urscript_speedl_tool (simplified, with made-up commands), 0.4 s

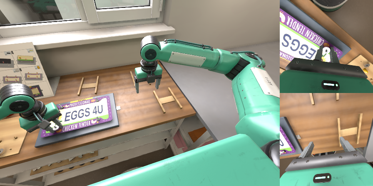R 38 408 395, 0 100 1, 96 0 27, 92. L -371 476 219, 0 100 1, -74 0 -67, 24. Base. Head -16 48. Camera 524, 0 75 67, 100 0 0

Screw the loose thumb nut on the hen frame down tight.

right: speedl(in_tool([0.000, 0.000, 0.000, 0.00, 0.00, 0.00]), a=5)
right: rq_move(41)
left: speedl(in_tool([0.002, 0.000, 0.000, 0.01, -0.01, 0.00]), a=5)
left: rq_move(169)
set_base([0.000, 0.000, 0.000])
set_head([0.00, 0.00])
